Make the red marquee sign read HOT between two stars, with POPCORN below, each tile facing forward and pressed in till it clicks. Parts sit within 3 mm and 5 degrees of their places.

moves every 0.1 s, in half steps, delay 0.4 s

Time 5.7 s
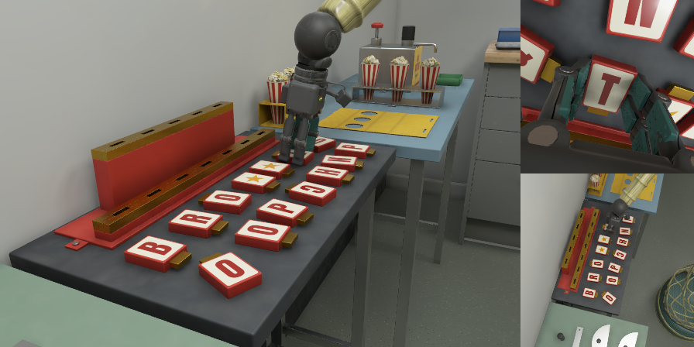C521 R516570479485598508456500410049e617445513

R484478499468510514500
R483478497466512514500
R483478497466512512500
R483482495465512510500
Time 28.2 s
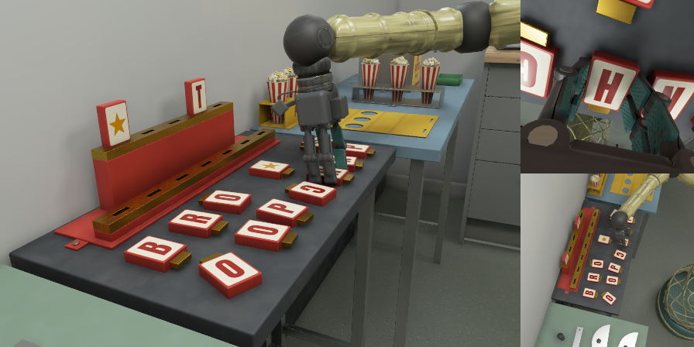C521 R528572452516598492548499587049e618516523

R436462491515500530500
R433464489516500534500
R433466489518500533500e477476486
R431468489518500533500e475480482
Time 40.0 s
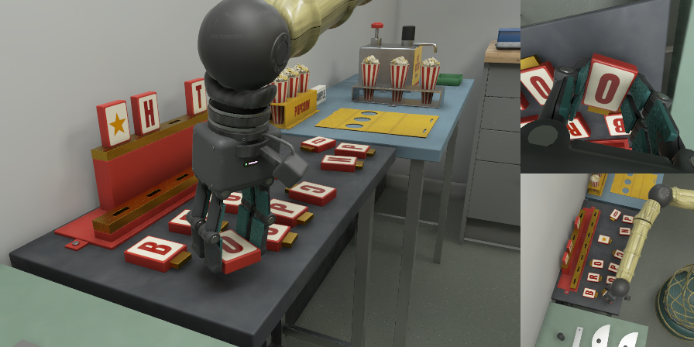C521 R486562374486598515416497446049e567476455

R494474546499532520500
R493474544499532520500
R491474544497532521500
R492474546496532523500
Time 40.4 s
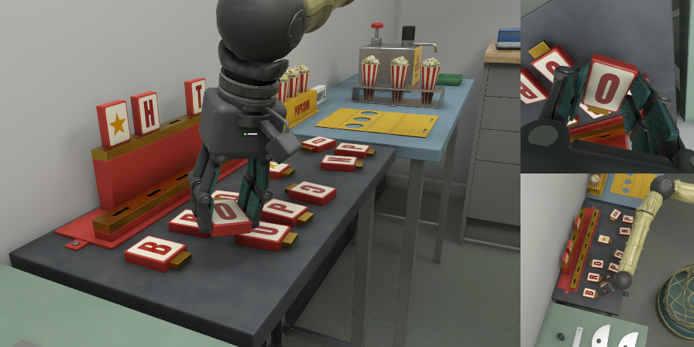C521 R485556383476595520407483467049e570470462

R492476546496532523500
R493478544496530523500
R491478544494530523500
R491478544492530526500
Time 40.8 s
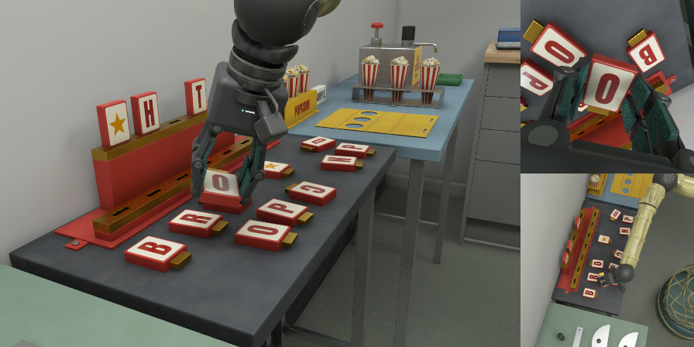C521 R483550393466591525406467491049e574464469

R492480546492528526500
R491480544492528524500e518500533
R491480544490528524500
R491482544488526526500
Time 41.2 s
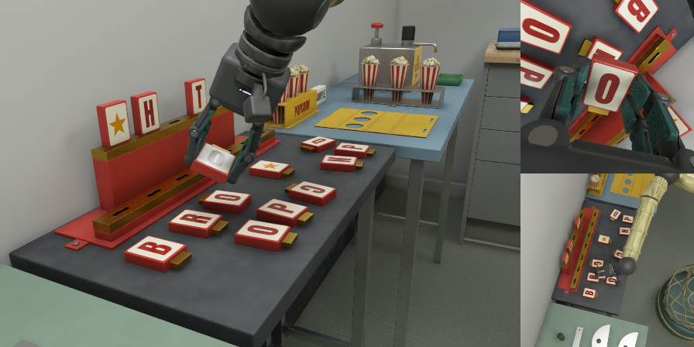C521 R482545403456585530414451514049e578460475

R489482544488526526500
R491482542488526526500
R489482542488526526500
R489484542486524527500
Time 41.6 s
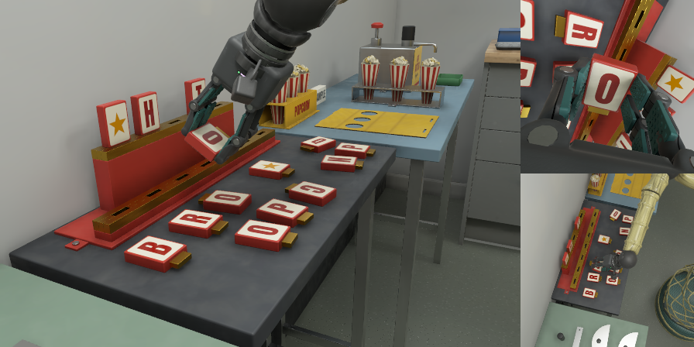C521 R480541413447578534430438535049e582460482

R489484542486524527500
R489484542485522529500
R489484542485522529500
R489486542485522529500
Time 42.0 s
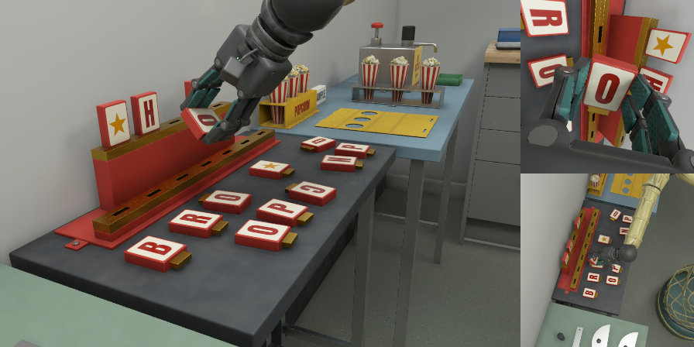C521 R478537422439570537452430553049e586462488

R489488540485520529500e516532532
R487488541483518529500
R485488543481518530500
R485490543481518530500
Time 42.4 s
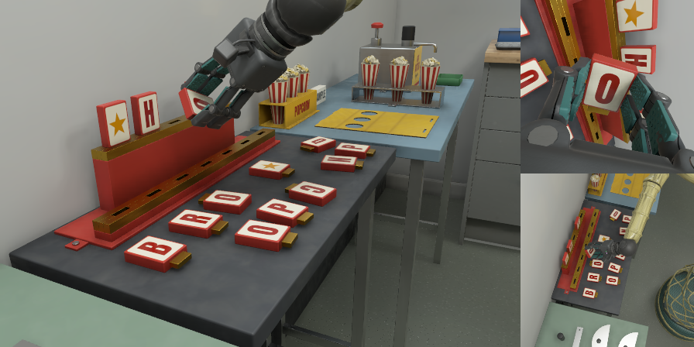C521 R475534432432561541477430567049e590465495

R486492539481516530500
R484494539481516530500
R482494540481514530500
R482496540481514530500
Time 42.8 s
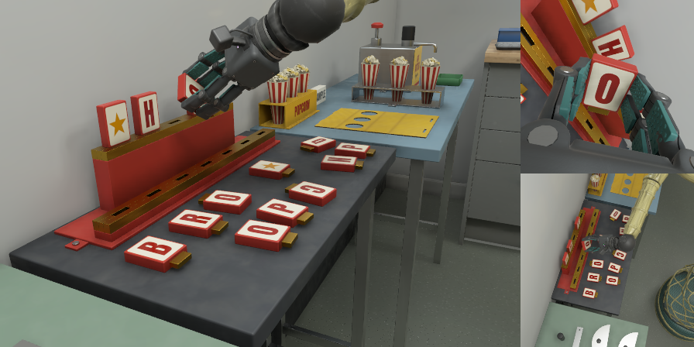C521 R472532441425551543502438578049e594473502

R482498538479512530500
R480502536479512530500
R479506534479512530500
R476510528479510532500
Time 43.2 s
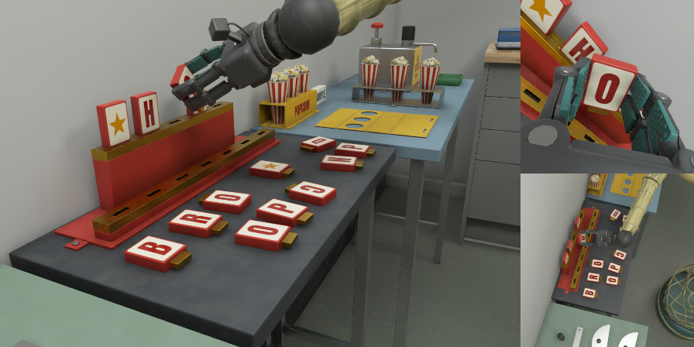C521 R469531450420540545524453585049e597482507

R478512524477508532500
R481512517477508530500
R486510513480506528500
R491508506484504523500
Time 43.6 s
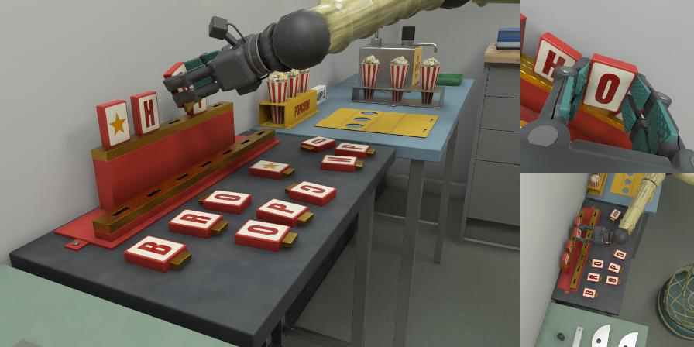C521 R464532457416529546540475588049e599494510

R496504503490502514500
hold
hold
hold
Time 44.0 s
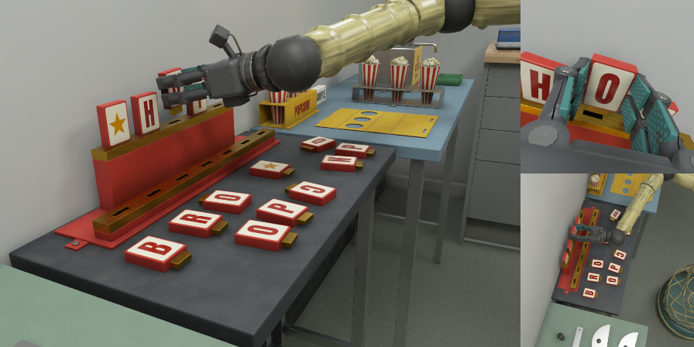C521 R461534460413519546547498588049e600505511

R498508500
R498518498502500502500e497520494
R500520498
R500516500
R500512500
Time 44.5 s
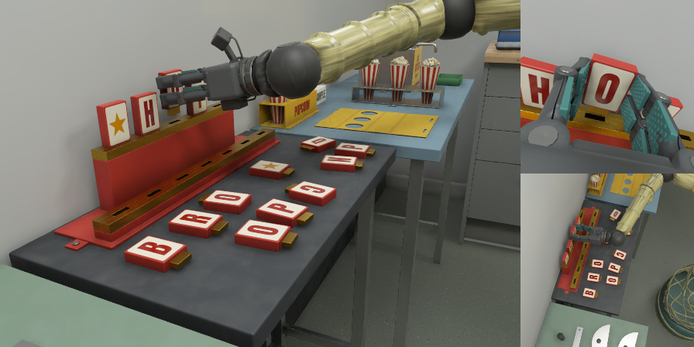C521 R461535461413517546547500588049e600507511

R500514500
R500512500
hold
hold
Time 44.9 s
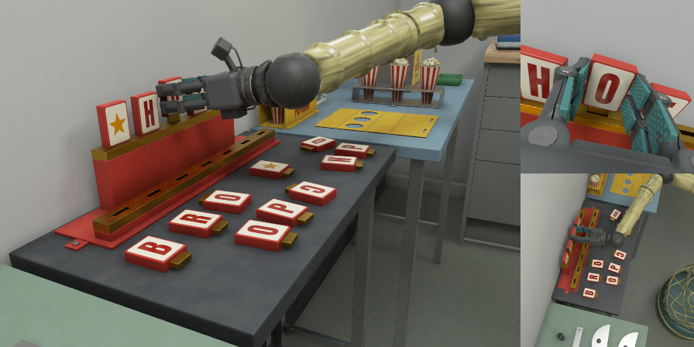C521 R461539460413516546547499588049e600510510

hold
R500514500
R500526500
R498524500
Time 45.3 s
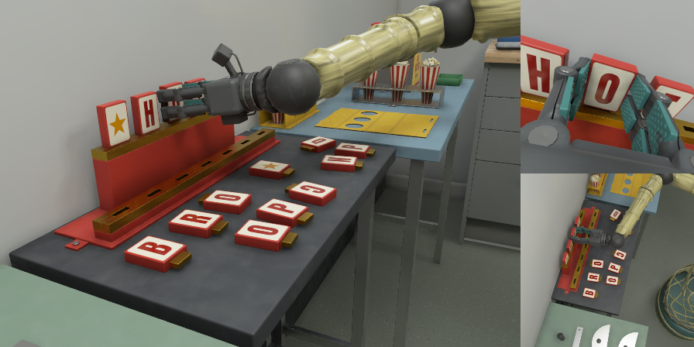C521 R461540460413516546547499588049e600511510

hold
R498510500
R498496500
R498494500
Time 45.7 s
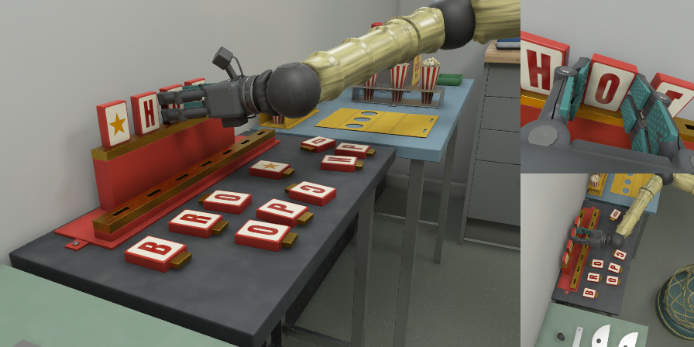C521 R461542460413516546547499588049e600512510

R498492500
hold
hold
R498492500500500500512
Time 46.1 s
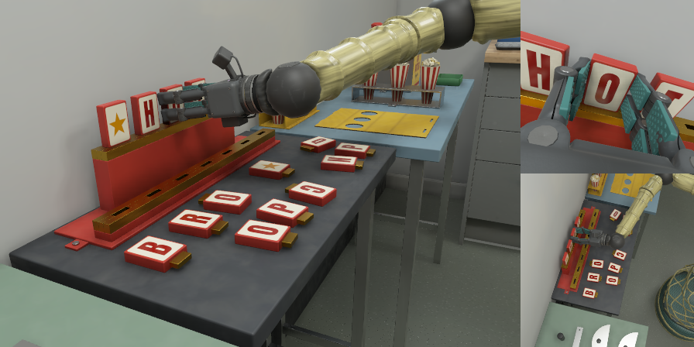C521 R461542460413516546547500588049e600512510

hold
R500498500
hold
R513500494
R533494482
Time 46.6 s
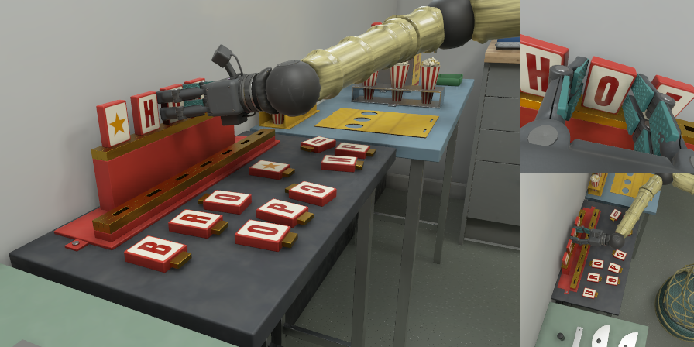C521 R460540461413516546547500588061e600511510

R545492480497500494500
R540498487494500487500
R534506494488500480500
R533512501485502472500
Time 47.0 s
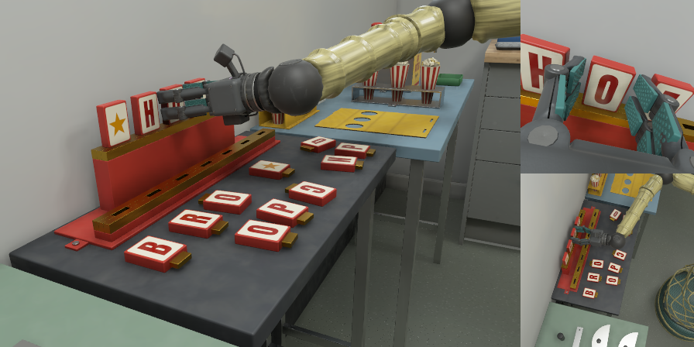C521 R464540459413516546547500588061e601511511

R533514504484502466500
R535516504484500466500
R533520504482500467500
R532520507482500467500
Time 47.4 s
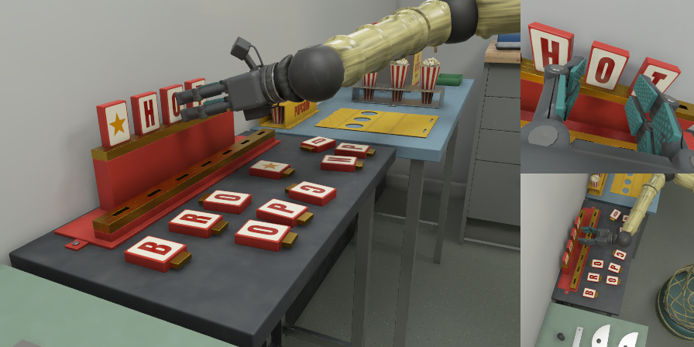C521 R472541457417532545547500588061e605508515

R532520507482500467500
R531520505482500469500
R529520505482500467500
R530522507484500466500
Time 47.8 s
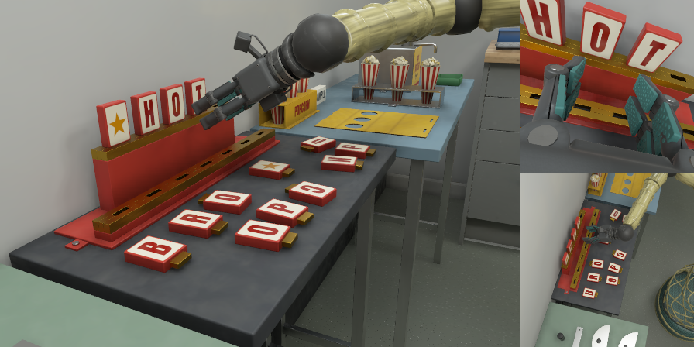C521 R479546459428557539547500588061e608504518

R528520507484500466500
R527520505482500467500
R527520505482500467500e500508500
R527522505482500469500e497516496
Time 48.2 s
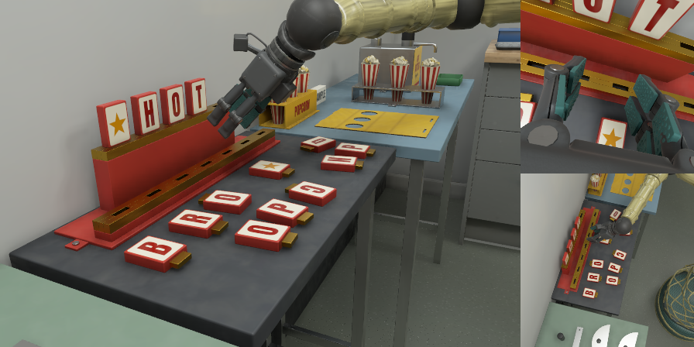C521 R486550460444577530547500588061e610502519

R525522506482500469500
R525520506484500466500
R525522504484500466500
R521522505482502469500
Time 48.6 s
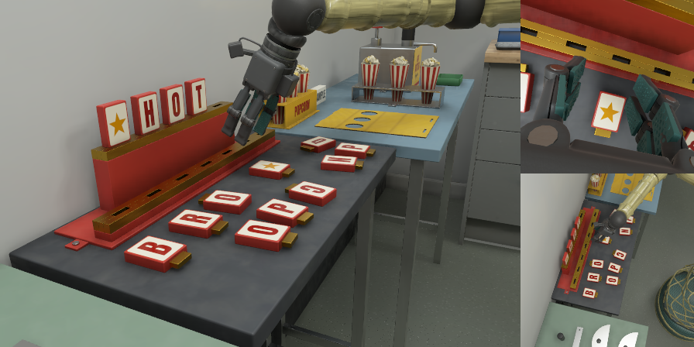C521 R492555461465592519547500588061e610504519

R519522503482502469500
R516520501484500466500
R510516500484498468500
R506512501485500472500
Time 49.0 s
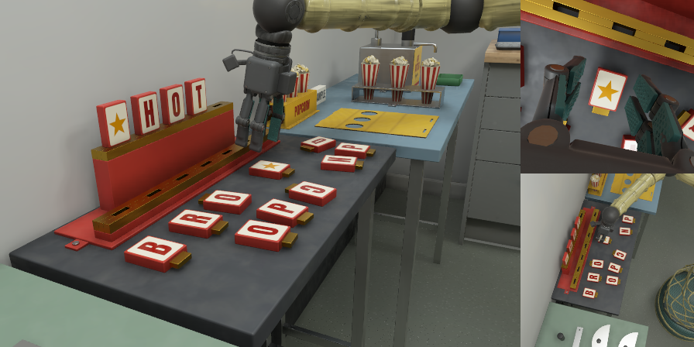C521 R497560462488599506548500588061e608506518

R504506499491500481500
R502502500497500492500
hold
hold
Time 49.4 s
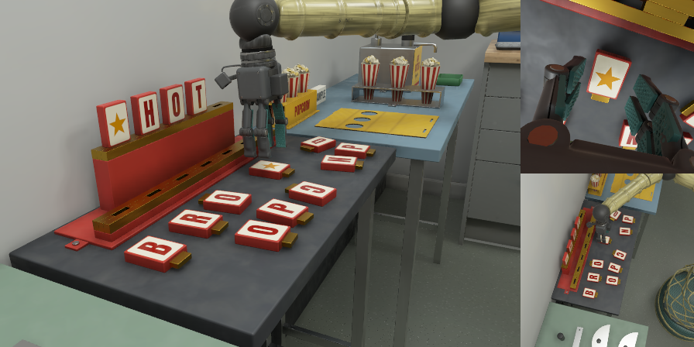C521 R500564463511599493548500588061e604508513

hold
R500518500e502516500
R500536500
R500540500
R498528500
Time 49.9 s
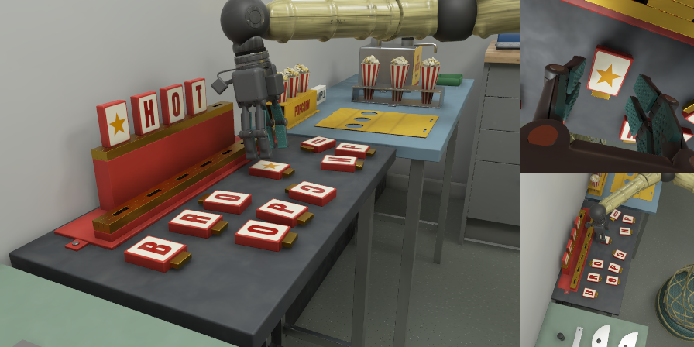C521 R500564463515599492548500588061e603509512

R500516498500500500500
R500508500
R500504500
hold
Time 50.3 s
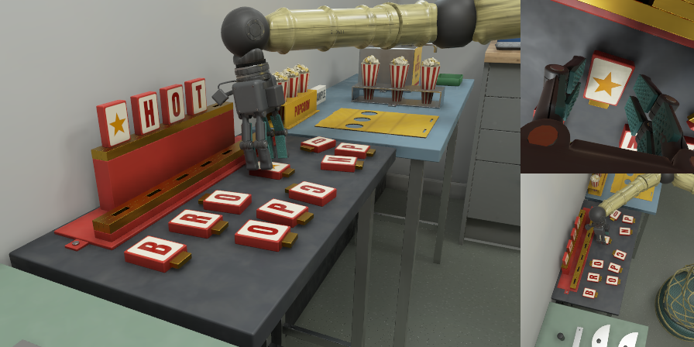C521 R500571463515599492548500588061e603513512

R502500498500500500478
hold
R500500500
hold
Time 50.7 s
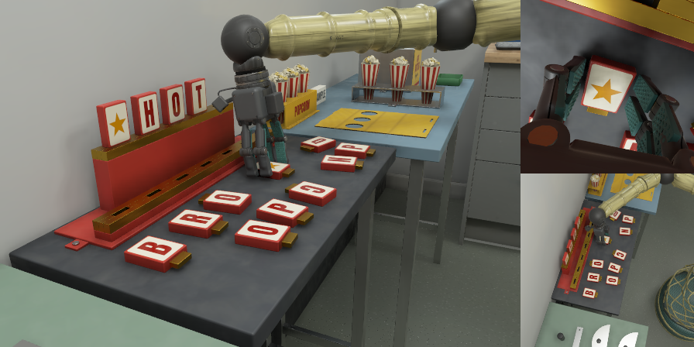C521 R500572463515599492548500588061e603513512

R500496500
R500476500
R500454500
R497448505506500509500
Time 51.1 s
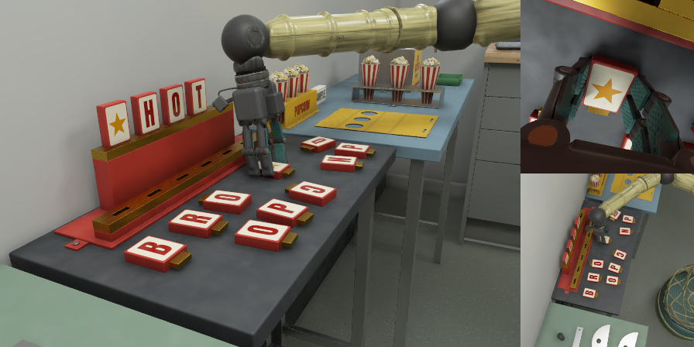C521 R500572463515599492548500588049e603513512

R494454511509500519500
R491460518512500524500e524480524
R488460522515500530500
R488460522518500531500
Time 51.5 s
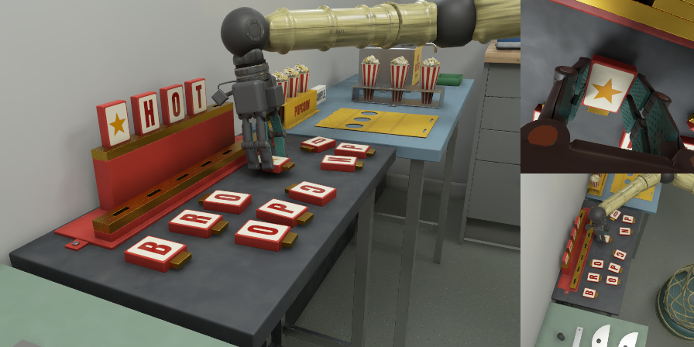C521 R500566463514599492548500588049e603509513

R488460524518500531500
R484462525516500532500
R484464525516500532500
R484466527518500533500e532492523
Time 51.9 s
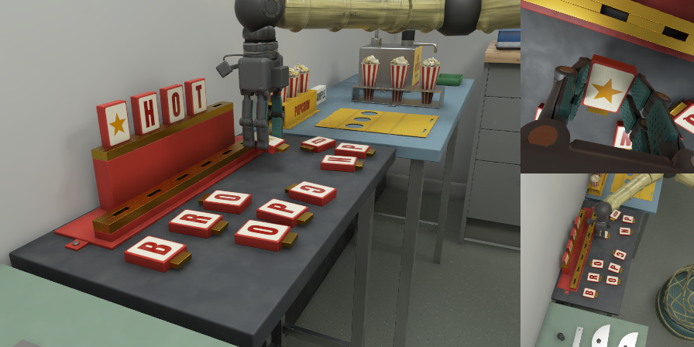C521 R498557467494600503548500588049e609503519

R484464527518500533500e530494521
R482466527516500532500
R482470527516500532500
R480468528518500533500
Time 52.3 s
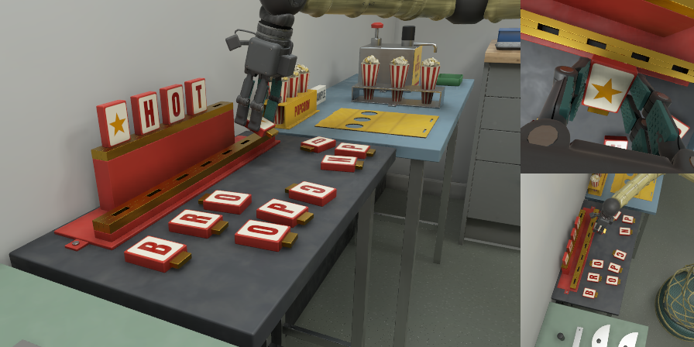C521 R495549473471594516548500588049e616500524

R482472527518500533500
R480472528518500531500
R479476530518500531500
R478478528516500532500
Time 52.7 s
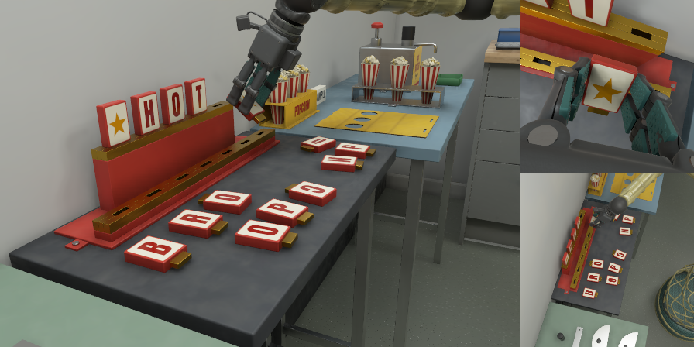C521 R491542479449582527548500588049e622498528

R476480528516500534500
R474486529518500533500e513532506
R474494527518500533500e513544504
R475502522518500533500
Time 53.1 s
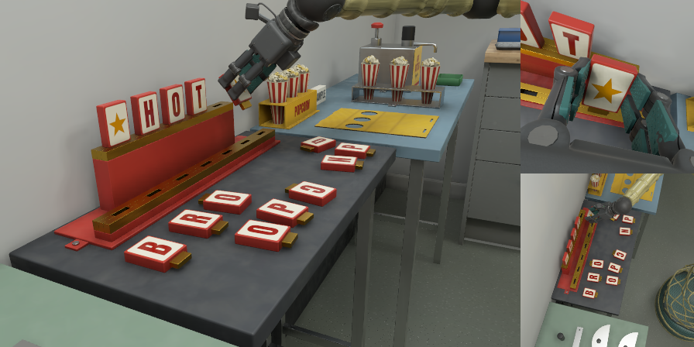C521 R487536485432563537548500588049e626499530

R479504518518500533500
R486510511515500530500
R491508506512500524500
R494504503509500515500
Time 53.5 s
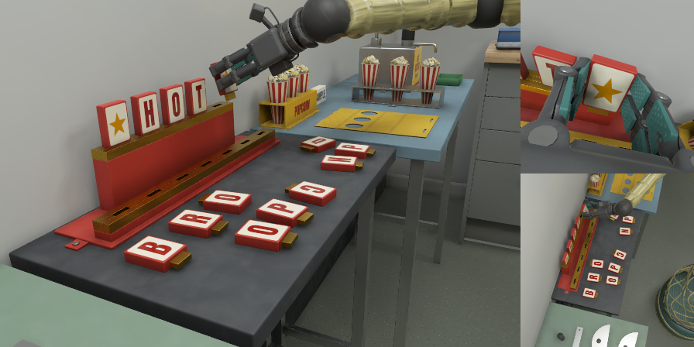C521 R481533492419540543547500588049e628507531

R498502500503500506500
hold
hold
R500508498
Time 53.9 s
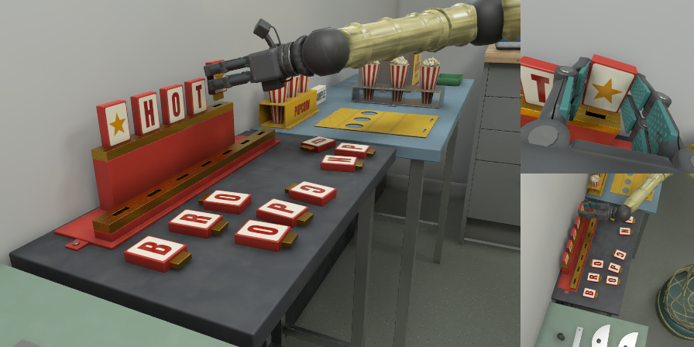C521 R478535494413519546547500588049e629514530

R500514498
R500516498
R500514500500498500500
R500516500
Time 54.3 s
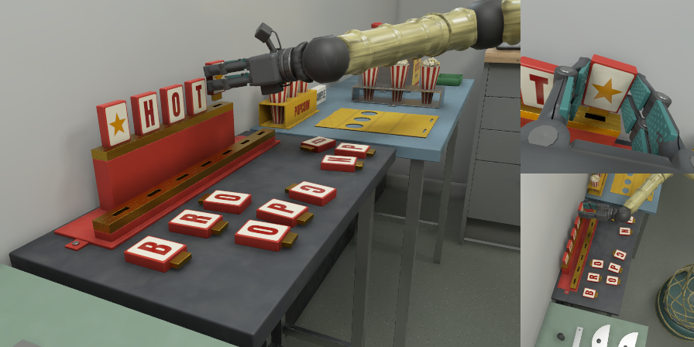C521 R478536494413518546547500588049e629515530

R500516500
R500512498
R500504498
hold
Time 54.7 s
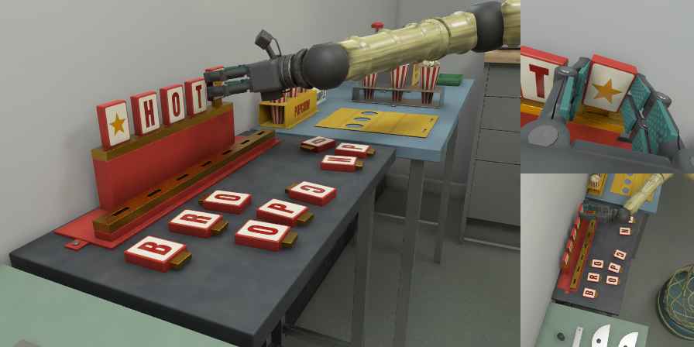C521 R478539494413517546546500589049e629517530

hold
R500514500
R500526500
R500524498
hold
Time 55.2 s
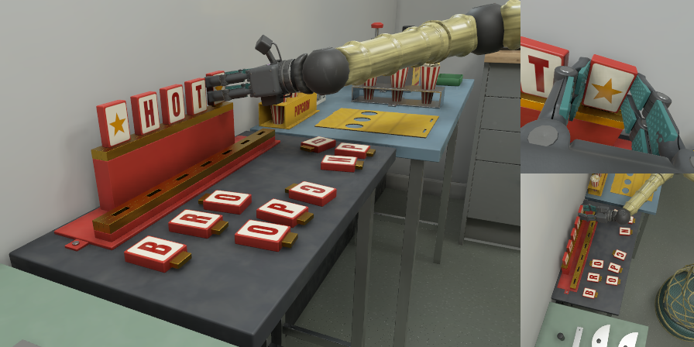C521 R478540494413518546546500589049e629518530

R500510500
R500498500
R500494500
hold
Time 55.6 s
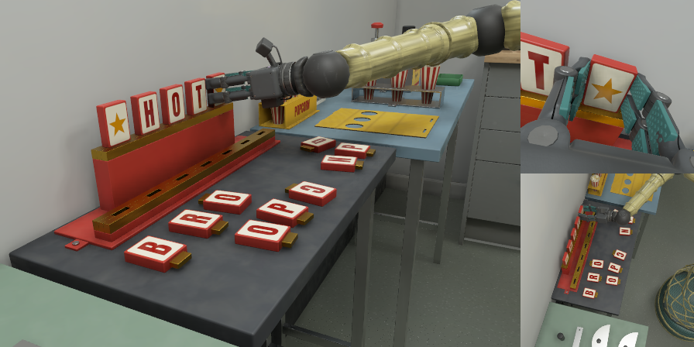C521 R478541494413517546546500589049e629518530

hold
R500494500500500500512
hold
hold
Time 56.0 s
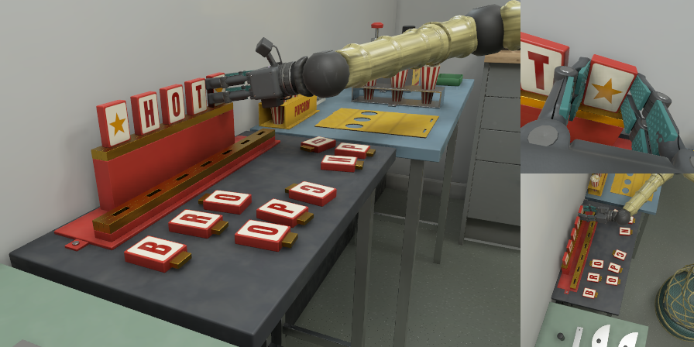C521 R478541494413517546546500589049e629518530

R500502498
R511500492
R533494482
R549492479497500494500
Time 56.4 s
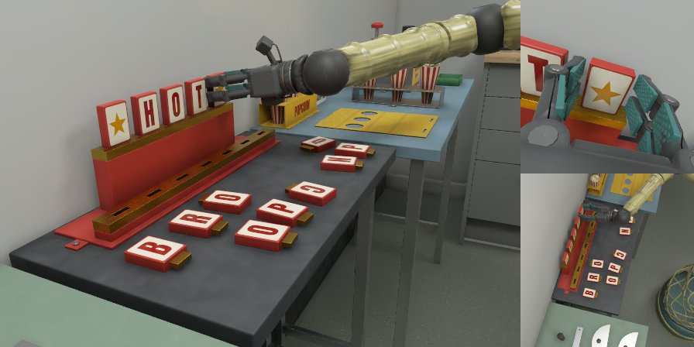C521 R478540494413517546546500589061e630518530

R552498485494500487500
R554508493490500477500
R556514495485500470500
R558516496484500468500
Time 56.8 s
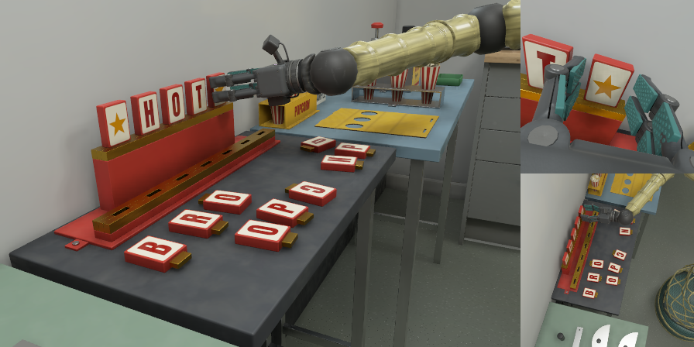C521 R484540491413519545546500589061e633517532

R559518498484500466500e529470517
R557520500484500464500e527470516
R557520498484498464500e527472514
R557520498484498466500e524468512
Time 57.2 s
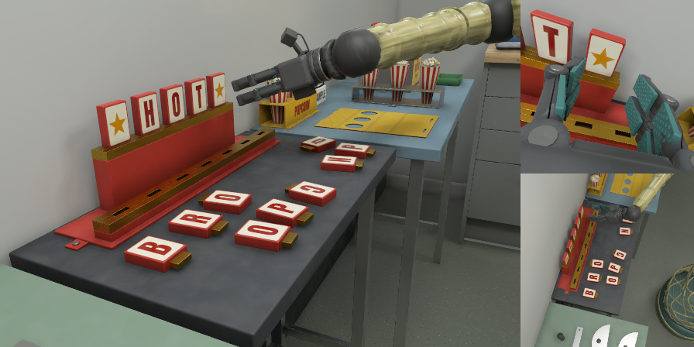C521 R497542489418539543546500589061e639510536

R555520499482500467500e522474510
R555522501482500465500
R553520501484500464500
R553520499484500464500
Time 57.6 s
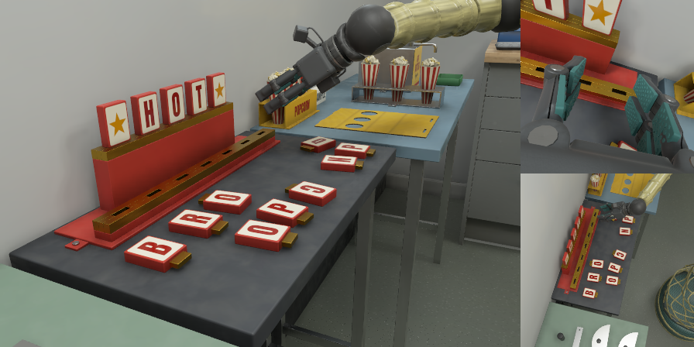C521 R509546489430562536545499589061e645504539

R553520499484500464500
R551520501482500467500
R551520499482498467500
R551520499484498464500
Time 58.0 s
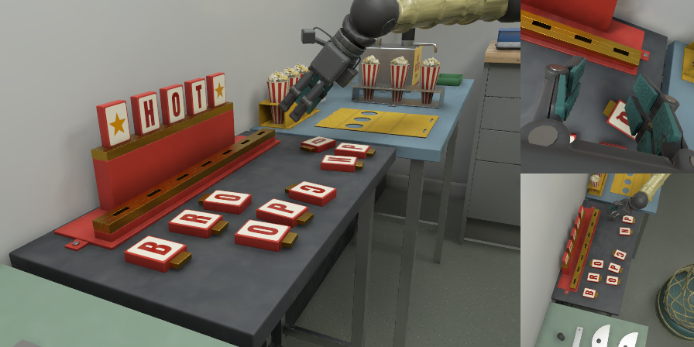C521 R521551489449581527545499589061e649500540

R548522498484500464500e500504500
R544522499484500466500
R545524500482500467500
R543524501482500465500
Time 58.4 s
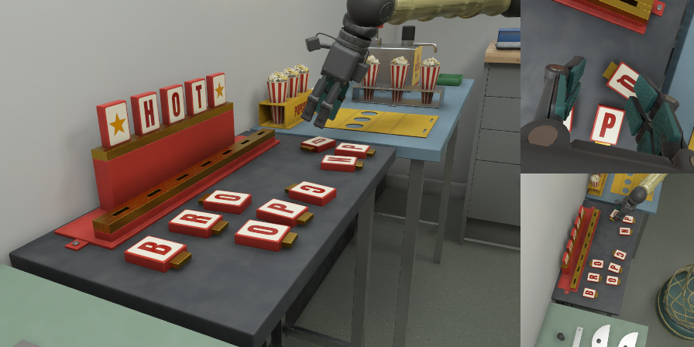C521 R532556489470594515544499590061e651497541

R536522500484498464500
R526518500484498468500
R516516497487500472500
R508510499490500479500
